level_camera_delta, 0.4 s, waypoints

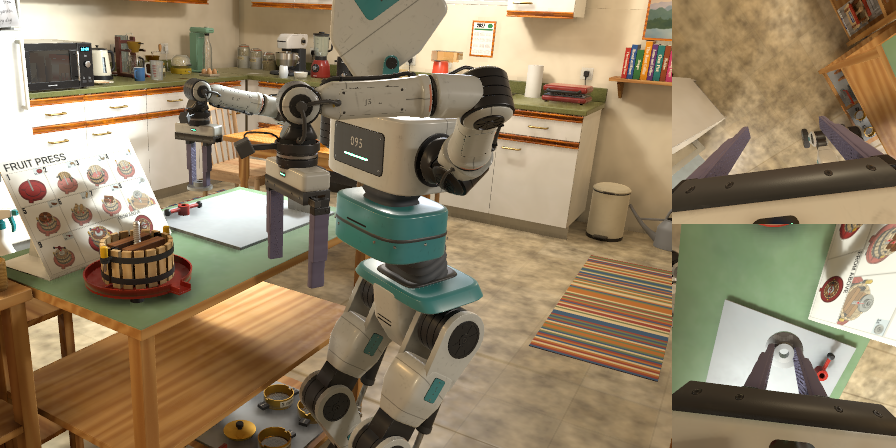R -374 471 1832, 0 100 0, -92 0 38, 35. L -51 386 984, 0 100 0, -52 0 85, 128. Base. Camera 630, 1 30 95, 100 -4 0

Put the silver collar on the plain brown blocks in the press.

R472479355500500500465 L500500500500500500500 B500500500
